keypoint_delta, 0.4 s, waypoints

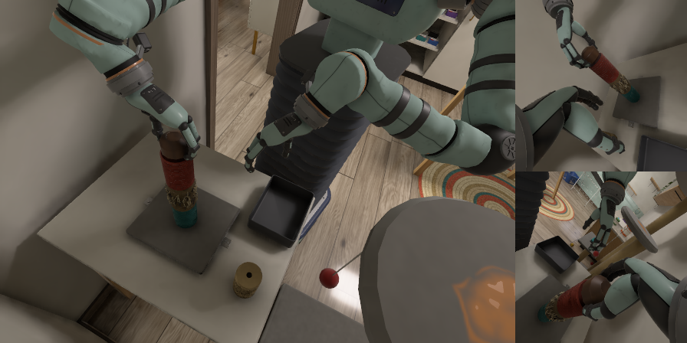R -93 364 321, 0 100 0, 90 0 -44, 48, tips 12 9 104, 18 70 105, 3 70 106. L 80 399 337, 0 100 0, 89 0 46, 70, tips 13 2 105, 18 -81 105, 4 -80 105. Base. Camera 672, 12 79 60, 99 -15 0

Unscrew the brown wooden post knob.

R498500503529501538471499458t500496500i499505500m500505500 L500500500496500497504500502t500500499i500500499m500500499 B500500499
